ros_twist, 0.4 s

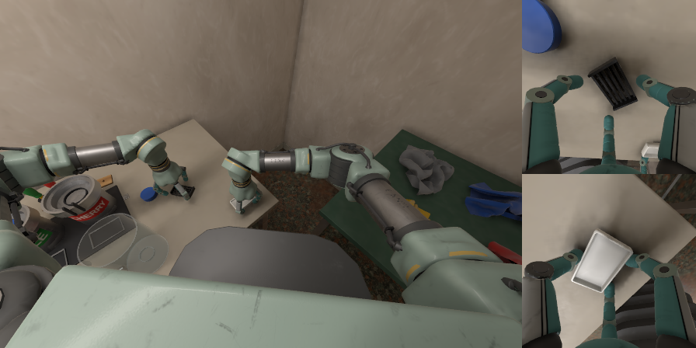R 398 99 836, 0 0 -100, -67 -74 0, 63, tips 0 -50 148, 30 18 147, -29 18 147. L 417 364 856, 0 0 -100, 99 -12 0, 86, tips 0 52 147, 43 -25 146, -43 -25 147. Base. Camera 99 10 1445, 58 6 -81, 10 -100 0

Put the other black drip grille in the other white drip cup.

right_twist: {linear: {x: -0.002, y: 0.000, z: -0.001}, angular: {x: 0.00, y: 0.00, z: 0.00}}
right_gripper: {position: 0.048}
right_thumb: {thumb_x: 0.000, thumb_y: -0.002, thumb_z: -0.004}
right_index: {index_x: 0.000, index_y: 0.000, index_z: 0.000}
right_middle: {middle_x: 0.000, middle_y: 0.000, middle_z: 0.000}
left_twist: {linear: {x: 0.000, y: -0.001, z: -0.029}, angular: {x: 0.00, y: 0.00, z: 0.00}}
left_gripper: {position: 0.088}
left_thumb: {thumb_x: 0.000, thumb_y: 0.010, thumb_z: 0.001}
left_index: {index_x: 0.019, index_y: -0.009, index_z: 0.001}
left_middle: {middle_x: -0.018, middle_y: -0.009, middle_z: 0.001}
cmd_vel: {linear: {x: 0.000, y: 0.000}, angular: {z: 0.000}}
